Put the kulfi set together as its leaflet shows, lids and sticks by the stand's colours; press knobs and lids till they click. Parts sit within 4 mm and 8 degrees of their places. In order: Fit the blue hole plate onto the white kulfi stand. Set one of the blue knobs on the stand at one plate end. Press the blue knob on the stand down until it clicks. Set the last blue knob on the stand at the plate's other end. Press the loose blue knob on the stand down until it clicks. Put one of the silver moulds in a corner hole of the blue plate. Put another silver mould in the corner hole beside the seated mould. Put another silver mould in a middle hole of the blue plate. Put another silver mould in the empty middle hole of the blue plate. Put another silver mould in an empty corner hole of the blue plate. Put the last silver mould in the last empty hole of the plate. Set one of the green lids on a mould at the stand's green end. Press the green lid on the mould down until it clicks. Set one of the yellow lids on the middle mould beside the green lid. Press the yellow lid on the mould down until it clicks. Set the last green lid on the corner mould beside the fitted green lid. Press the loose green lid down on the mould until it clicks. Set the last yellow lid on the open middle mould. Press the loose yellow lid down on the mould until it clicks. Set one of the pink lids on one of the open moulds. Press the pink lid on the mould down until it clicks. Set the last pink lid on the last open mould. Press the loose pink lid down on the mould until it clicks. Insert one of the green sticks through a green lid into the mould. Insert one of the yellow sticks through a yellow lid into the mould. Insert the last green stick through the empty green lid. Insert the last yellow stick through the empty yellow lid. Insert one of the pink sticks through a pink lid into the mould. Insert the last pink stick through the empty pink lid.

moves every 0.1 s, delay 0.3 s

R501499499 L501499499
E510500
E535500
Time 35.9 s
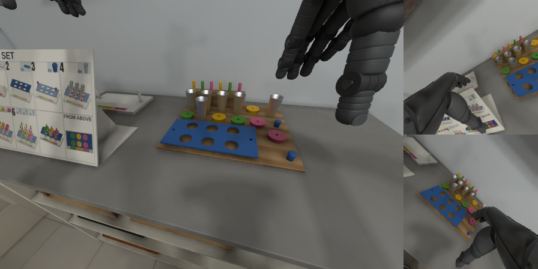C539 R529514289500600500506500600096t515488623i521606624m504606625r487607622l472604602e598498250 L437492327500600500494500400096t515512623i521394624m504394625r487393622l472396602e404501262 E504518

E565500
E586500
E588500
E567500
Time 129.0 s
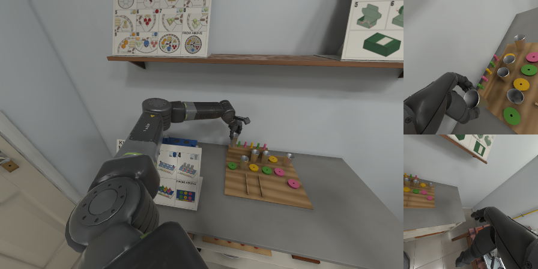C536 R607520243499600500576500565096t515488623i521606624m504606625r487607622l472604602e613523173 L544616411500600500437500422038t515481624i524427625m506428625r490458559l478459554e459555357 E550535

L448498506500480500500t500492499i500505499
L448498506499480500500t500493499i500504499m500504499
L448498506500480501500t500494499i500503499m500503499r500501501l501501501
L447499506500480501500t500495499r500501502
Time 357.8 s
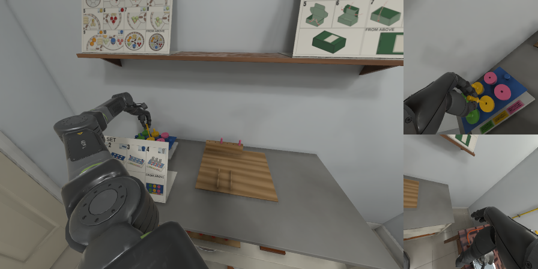C536 R608518243500600500576500565096t515488623i521606624m504606625r487607622l472604602e613523173 L413613429500600493475493403006t514466625i525446626m506444625r490459564l479460557e411559333 E550535

hold
L501490499
L501481499
L501474500
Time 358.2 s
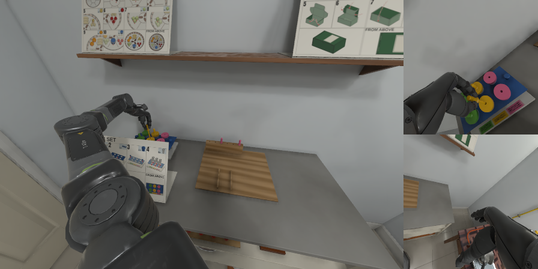C536 R608518243500600500576500565096t515488623i521606624m504606625r487607622l472604602e613523173 L413614429500600493475494403006t514466625i525446626m506444625r490459564l479460557e411559333 E550535

L501472500502500500500
L500468500503500500500
L498466501504500500500
L498470501504500500500
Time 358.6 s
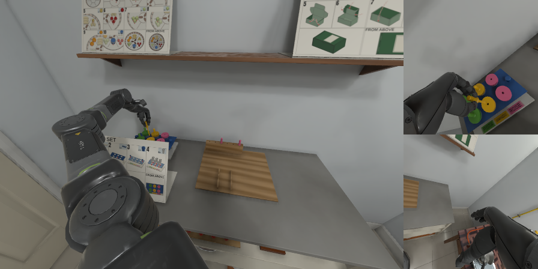C536 R608518243500600500576500565096t515488623i521606624m504606625r487607622l472604602e613523173 L413607429500600494475494403006t514466625i525446626m506444625r490459564l479460557e410559333 E550535

L499477501503500500500
L500490500
L501500500501500501500
L501505499
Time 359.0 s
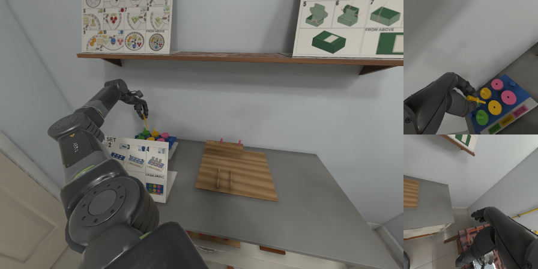C536 R608518243500600500576500565096t515488623i521606624m504606625r487607622l472604602e613523174 L412595430501600499475499403006t514466625i525446626m506444625r490459564l479460557e410558332 E550535

L501504499
L501502499
hold
hold
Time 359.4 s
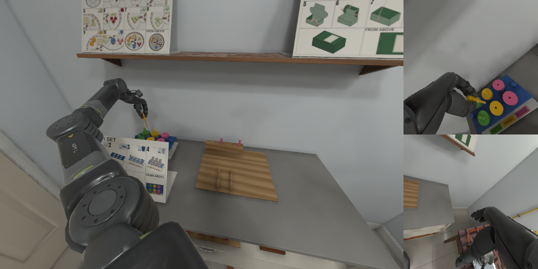C536 R608518243500600500576500565096t515488623i521606624m504606625r487607622l472604602e613523173 L412595430500600500475500403006t514466625i525446626m506444625r490459564l479460557e409558331 E550535

L502512499499500500500
L502525498497500500500
L502533498496500501500
L503533498497500501500
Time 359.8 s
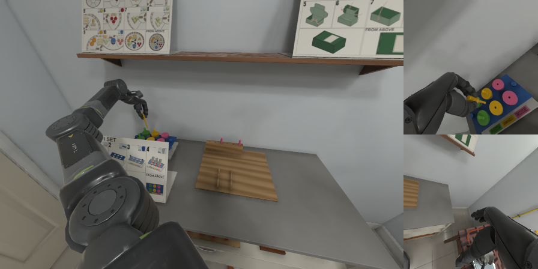C536 R608518243500600500576500565096t515488623i521606624m504606625r487607622l472604602e613523173 L412596430500600500475500403006t514466625i525446626m506444625r490459564l479460557e409558331 E550535

L503529498498500501500
L502523498
L502514499
L501507499
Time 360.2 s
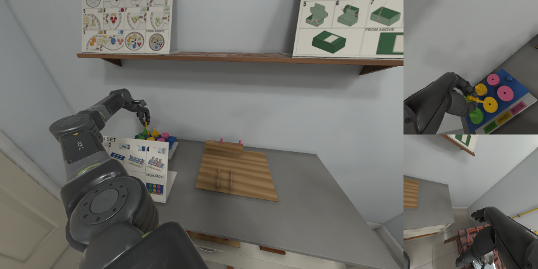C536 R608518243500600500576500565096t515488623i521606624m504606625r487607622l472604602e613523173 L413610430499600495475495403006t514466625i525446626m506444625r490459564l479460557e410558332 E550535

L501502499
hold
hold
hold
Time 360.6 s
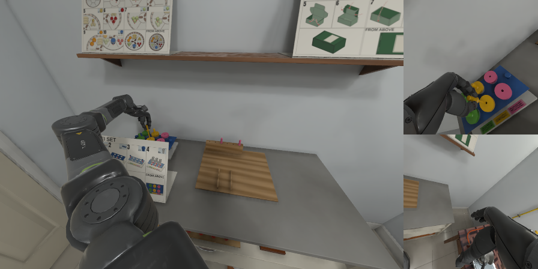C536 R608518243500600500576500565096t515488623i521606624m504606625r487607622l472604602e613523173 L413615429499600495475495403006t514466625i525446626m506444625r490459564l479460557e410559332 E550535

L502502500
L502506500
L502508500
L501507499
L501504499
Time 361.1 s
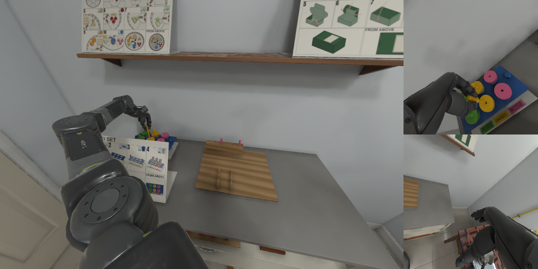C536 R608518243500600500576500565096t515488623i521606624m504606625r487607622l472604602e613523173 L413616429499600495475495403006t514466625i525446626m506444625r490459564l479460557e410559332 E550535

hold
hold
hold
L501510500
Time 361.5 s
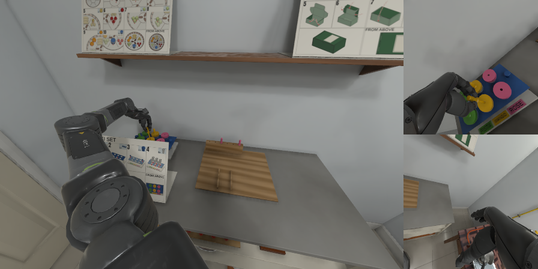C536 R608518243500600500576500565096t515488623i521606624m504606625r487607622l472604602e613523173 L413619429499600495475495403006t514466625i525446626m506444625r490459564l479460557e410559332 E550535

L501522500
L501527500
L501525500
L501520499
L501515499
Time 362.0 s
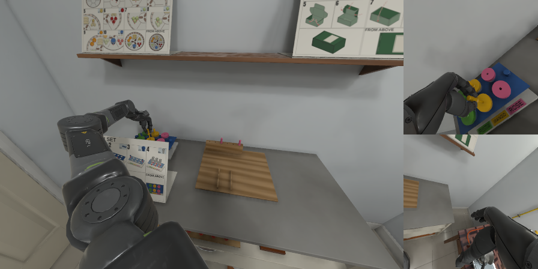C536 R608518243500600500576500565096t515488623i521606624m504606625r487607622l472604602e613523174 L413625430499600495475495403006t514466625i525446626m506444625r490459564l479460557e412560334 E550535

L501507499
hold
hold
hold
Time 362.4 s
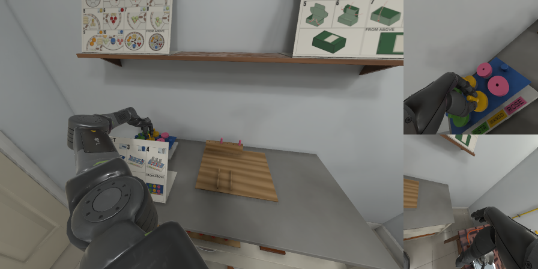C536 R608518243500600500576500565096t515488623i521606624m504606625r487607622l472604602e613523173 L413633429499600495475495403006t514466625i525446626m506444625r490459564l479460557e414560336 E550535

Lt501498499
Lt500499500i500501500
Lt500501500i500499500m500499500
Lt500501500i500498500m500498500
Lt500502500i500498500m500497500
L501499499t500503500i500497500m500497500
Lt500505500i500493500m500494500
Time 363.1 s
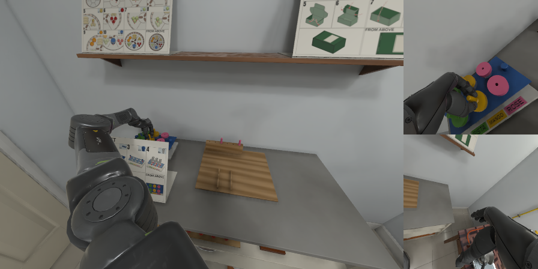C536 R608518243500600500576500565096t515488623i521606624m504606625r487607622l472604602e613523174 L413634430499600495475495403007t514467625i525445626m506444625r490459564l479460557e414560336 E550535

Lt501505500i499491500m500493500r500500501l500500501
Lt501502500r500500502l500500502
hold
hold
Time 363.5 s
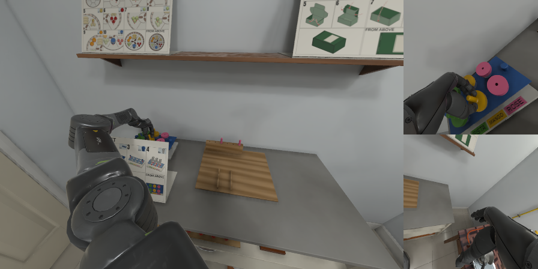C536 R608518243500600500576500565096t515488623i521606624m504606625r487607622l472604602e613523173 L413634430499600495475495403019t514472625i525438626m506437625r490459564l479460557e414560336 E550535

hold
L501496499
L502485499
L503472499t500501500i500499500m500499500
L507458499500499500500
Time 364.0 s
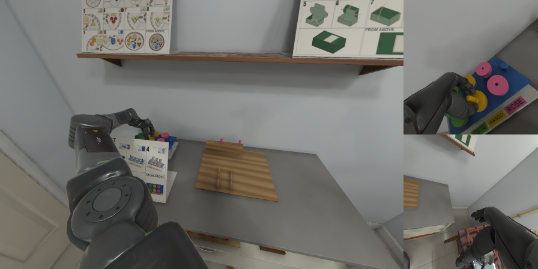C536 R608518243500600500576500565096t515488623i521606624m504606625r487607622l472604602e613523173 L413634430499600495475495403022t515472625i524435626m506434625r490459566l479460559e414560336 E550535

L514451499500498500500e491498491
L530457499500495500500e494500493
L546470499500492500500
L556480499501492500500
